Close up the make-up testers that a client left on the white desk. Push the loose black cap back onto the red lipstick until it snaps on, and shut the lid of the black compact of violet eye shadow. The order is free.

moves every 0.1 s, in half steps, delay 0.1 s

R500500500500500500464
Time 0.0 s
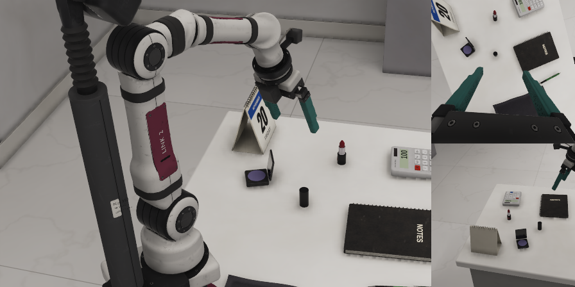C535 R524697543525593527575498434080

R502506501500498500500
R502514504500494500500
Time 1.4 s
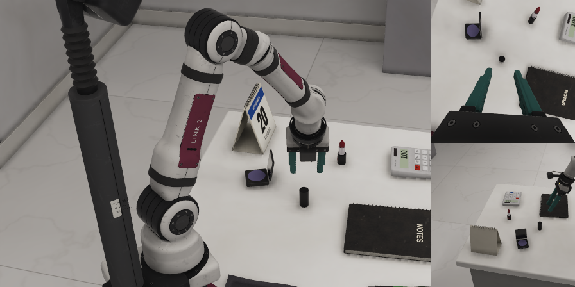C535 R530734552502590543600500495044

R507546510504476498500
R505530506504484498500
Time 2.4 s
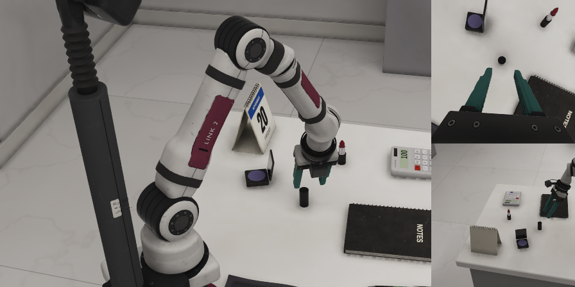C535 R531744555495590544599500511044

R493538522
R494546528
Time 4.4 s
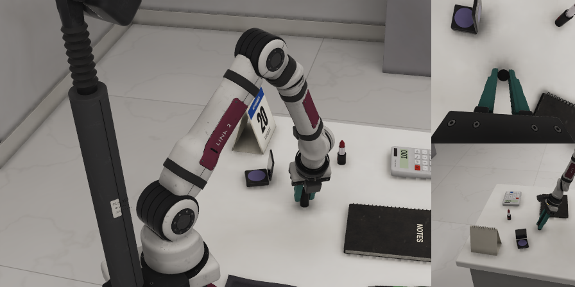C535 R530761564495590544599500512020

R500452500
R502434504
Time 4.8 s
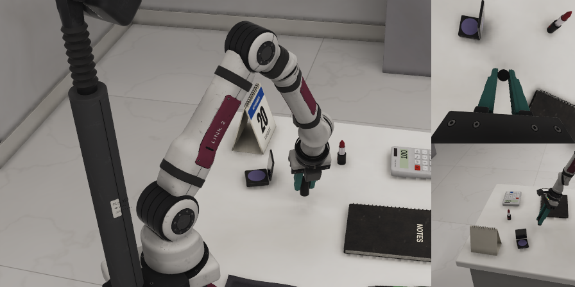C535 R530751564495590544599500511020

R550452560500524500500
R560470570500526500500
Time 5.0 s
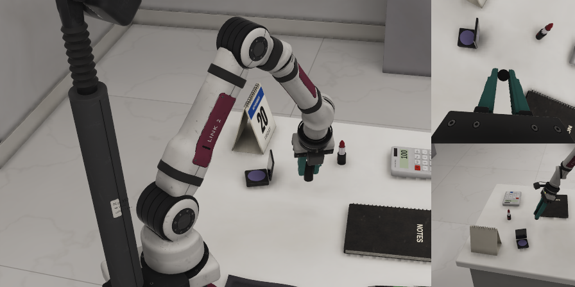C535 R533744568498590544600500505020

R562486574503528500500
R560496573503530500500
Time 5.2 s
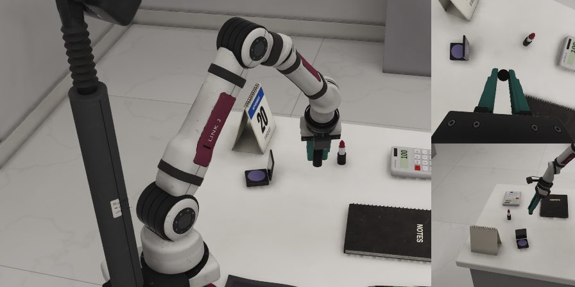C535 R540740576502590543600500496020

R557502568501530498500
R550506560502526497500
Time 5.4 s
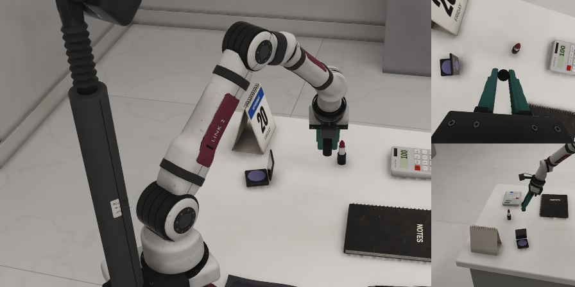C535 R547740584506590543599501485020

R536506542504520498500
R521504526503512500500
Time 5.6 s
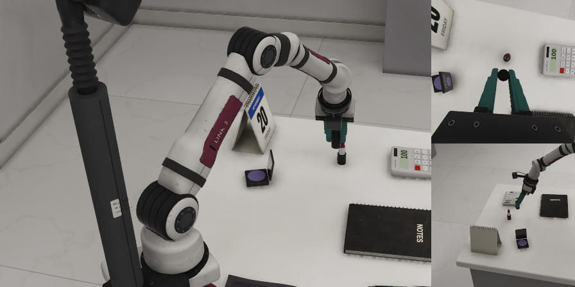C535 R552740590511590542597500475020

R510504513500506500500
hold
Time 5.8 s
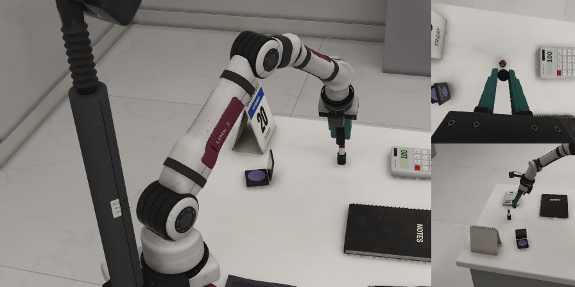C535 R555741593513590542595500470020

hold
hold
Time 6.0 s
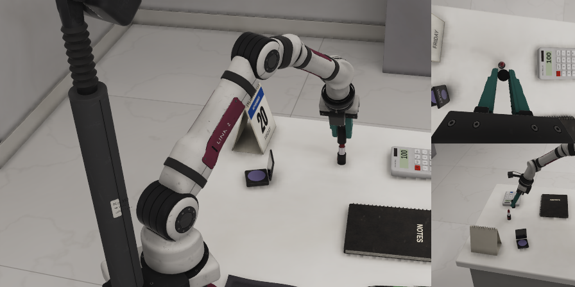C535 R555741594514590542595500469020

R502502511
R504504521
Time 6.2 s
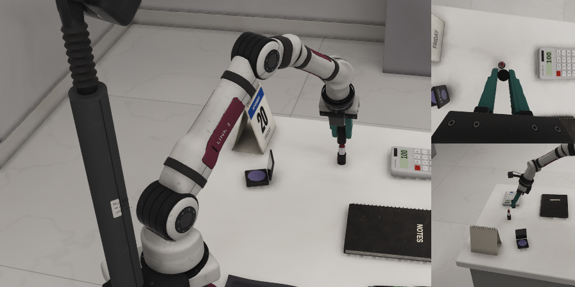C535 R555741594514590542595500469020

R506510525
R506514525
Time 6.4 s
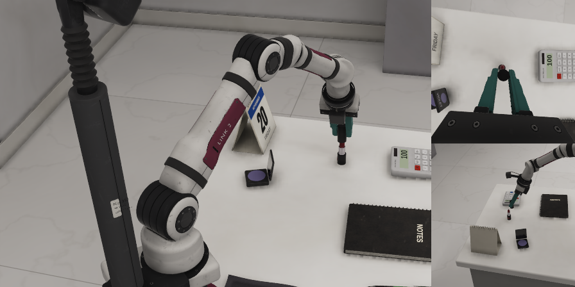C535 R556742596513590542595500469020

R503516520
R502518511
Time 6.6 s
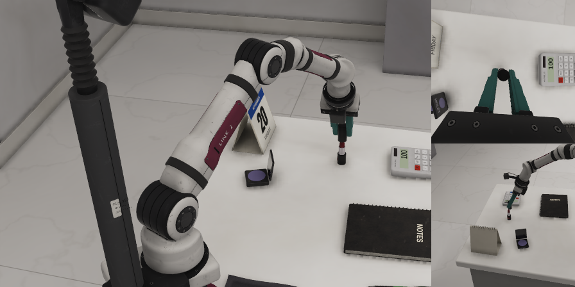C535 R557744599513590542595500469020

R501518506
R500518503
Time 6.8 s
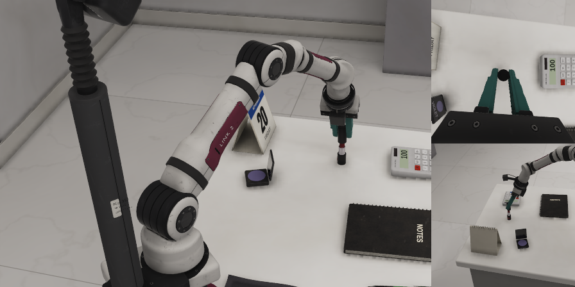C535 R557745600513590542595500469020

R502514501
R502514501
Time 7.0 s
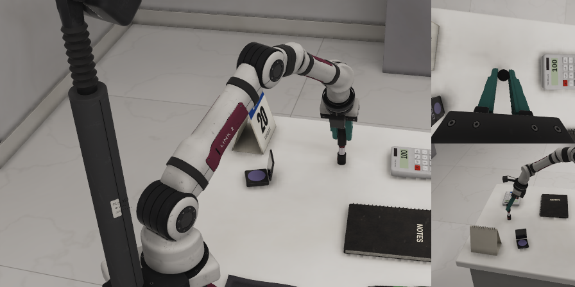C535 R557747600513590542595500469020

R500514500
R500512500
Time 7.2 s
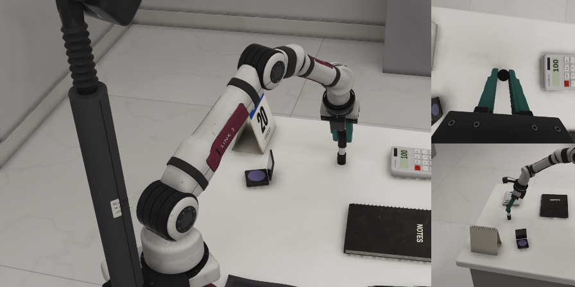C535 R557749600513590542595500469020

R500508500
R500502500
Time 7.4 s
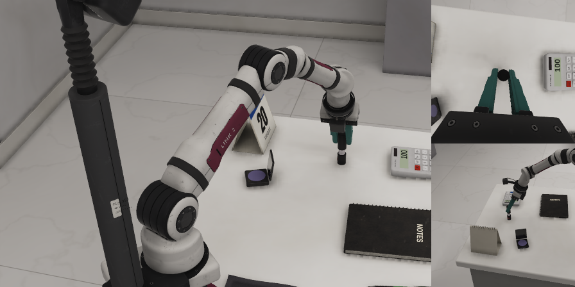C535 R557750600513590542595500469020

hold
hold
R500510500
